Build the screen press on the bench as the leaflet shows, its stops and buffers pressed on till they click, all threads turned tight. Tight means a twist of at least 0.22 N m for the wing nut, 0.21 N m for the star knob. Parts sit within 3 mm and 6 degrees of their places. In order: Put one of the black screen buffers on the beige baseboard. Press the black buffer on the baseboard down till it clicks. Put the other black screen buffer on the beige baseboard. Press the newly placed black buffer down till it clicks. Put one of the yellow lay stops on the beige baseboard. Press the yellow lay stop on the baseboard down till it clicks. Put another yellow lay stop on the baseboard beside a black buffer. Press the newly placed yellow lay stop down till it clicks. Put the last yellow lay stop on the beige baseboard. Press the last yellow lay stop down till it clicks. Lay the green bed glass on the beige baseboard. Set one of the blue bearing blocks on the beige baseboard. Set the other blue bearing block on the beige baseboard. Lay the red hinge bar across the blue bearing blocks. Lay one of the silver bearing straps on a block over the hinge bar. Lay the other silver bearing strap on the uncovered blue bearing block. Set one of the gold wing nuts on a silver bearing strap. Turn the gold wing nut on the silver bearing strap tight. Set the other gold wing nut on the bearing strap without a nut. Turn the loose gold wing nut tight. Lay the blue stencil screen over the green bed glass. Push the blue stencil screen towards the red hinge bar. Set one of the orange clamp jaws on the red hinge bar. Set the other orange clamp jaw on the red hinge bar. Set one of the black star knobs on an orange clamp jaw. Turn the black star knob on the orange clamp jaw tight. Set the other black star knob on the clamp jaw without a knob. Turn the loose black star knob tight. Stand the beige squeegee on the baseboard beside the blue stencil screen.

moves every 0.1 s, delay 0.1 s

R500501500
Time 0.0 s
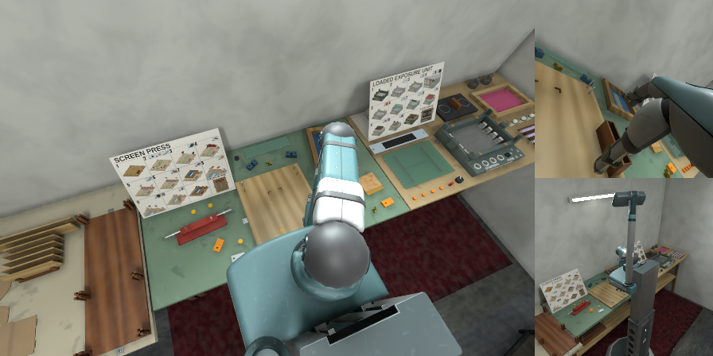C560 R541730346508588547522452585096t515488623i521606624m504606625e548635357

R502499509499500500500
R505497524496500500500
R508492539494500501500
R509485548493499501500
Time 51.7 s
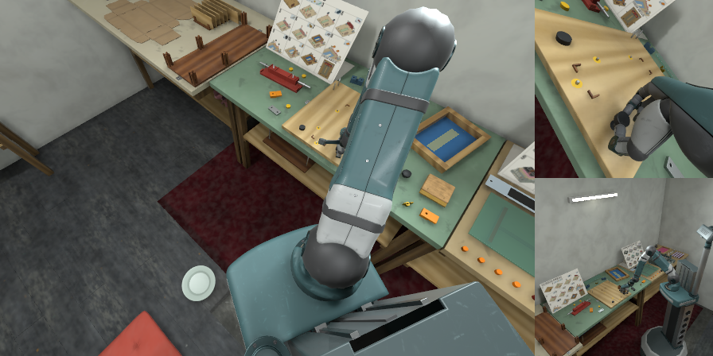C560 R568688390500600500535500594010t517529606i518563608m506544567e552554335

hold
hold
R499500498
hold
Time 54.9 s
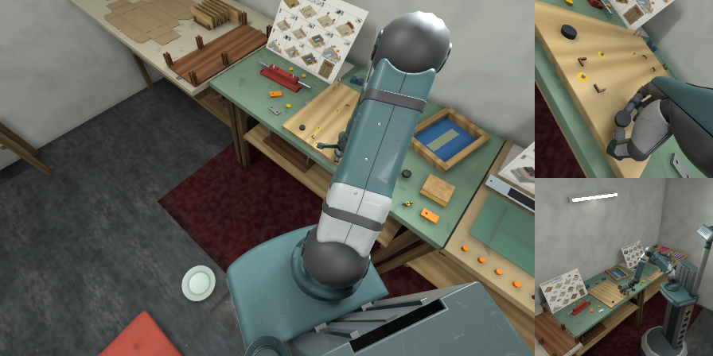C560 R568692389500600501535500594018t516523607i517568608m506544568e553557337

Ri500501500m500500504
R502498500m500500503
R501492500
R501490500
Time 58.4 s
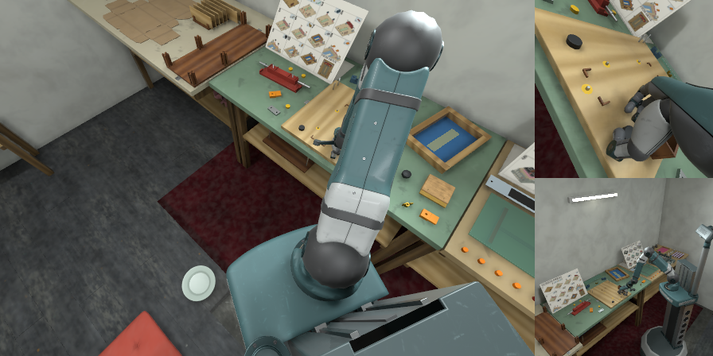C560 R564692392500600501531499595019t517524606i517570608m506544574e550557336

R502491495500501500500
R506497491500502500500
R509499491500503500500
R510500492499503501500
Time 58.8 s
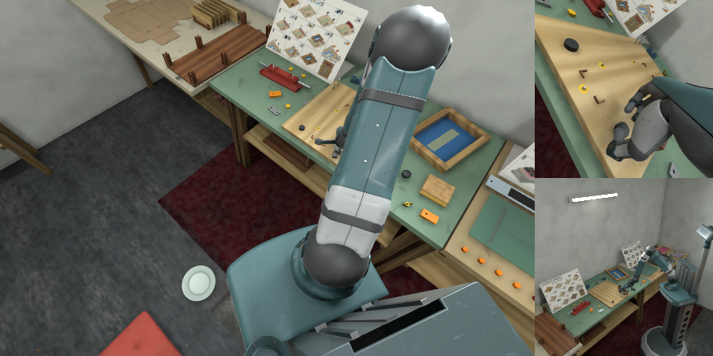C560 R565688390500600501533499594019t517524606i517570608m506544574e550554334

R507501496
hold
R503503502500500500500
hold
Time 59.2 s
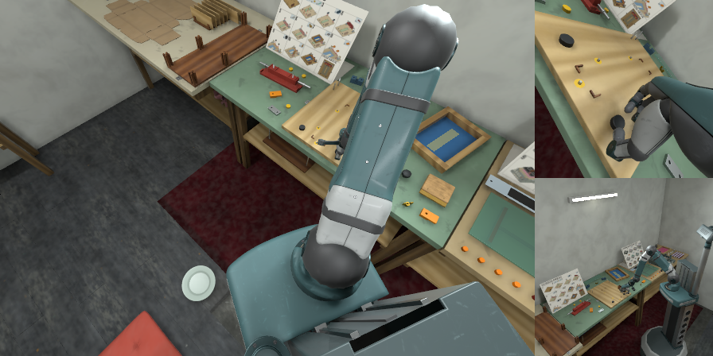C560 R567687389500600501535500594019t517524606i517570608m506544574e552553334

hold
hold
hold
hold
R503502501
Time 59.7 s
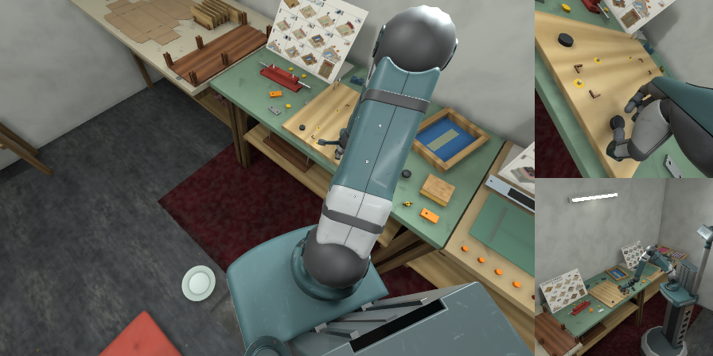C560 R568688389500600501535499594019t517524606i517570608m506544574e552554334

hold
hold
R502502500
hold
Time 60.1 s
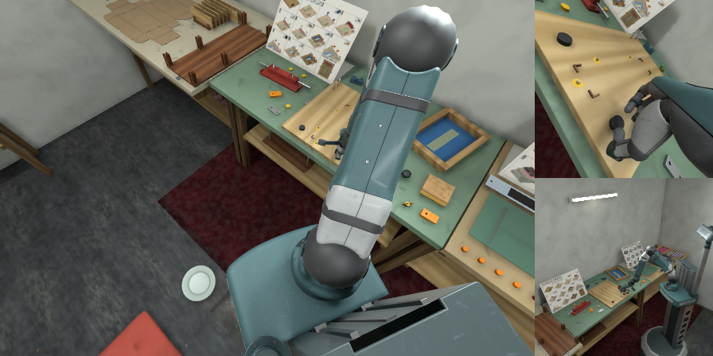C560 R568688389500600501535500594019t517524606i517570608m506544574e552554334

Rt501505500i501495500
hold
Ri501495500
Ri500495500
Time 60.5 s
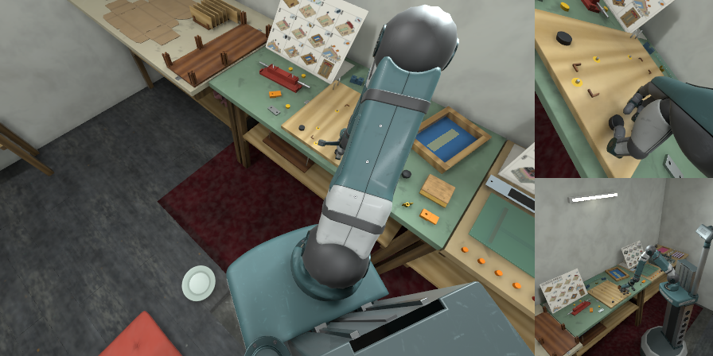C560 R567688388500600501535500594013t517527606i518566608m506544574e551553332

Rt500501500i500495500
Rt500502500i500495500
Rt500503500i501495500
Rt500504500i501495500
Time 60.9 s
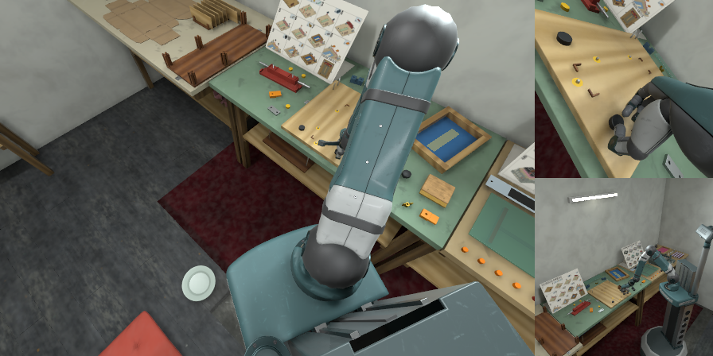C560 R567688388500600501535499594008t517530606i518561608m506544574e551553332

Rt500504500i500495500
Rt500504500i500495500
Rt500503500i500495500
Rt500503500i500495500
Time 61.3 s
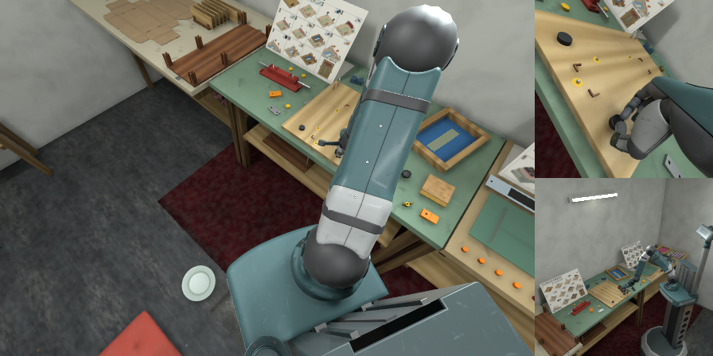C560 R568688388500600501535499594000t517534607i519555608m507544574e551553333

Rt500503500i500497500
Rt500501499i500498499
Rt501503498i501496498m500500497
Rt501503498
Ri501497498m500500497
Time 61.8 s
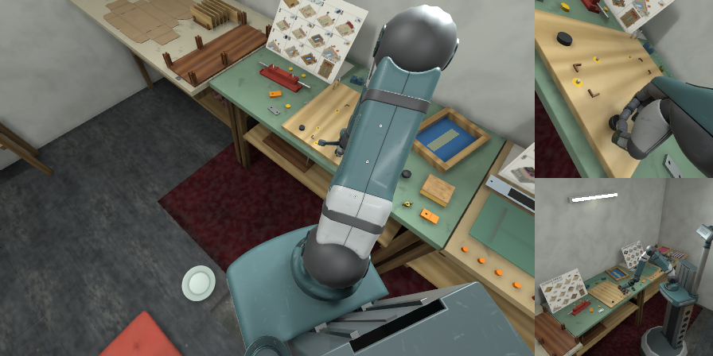C560 R568688388500600501535499594000t518537606i519551608m507544573e552553333

Rt500502500i500499500m500500497
Rm500500497
Rm500500497
Ri500499499
R500501500
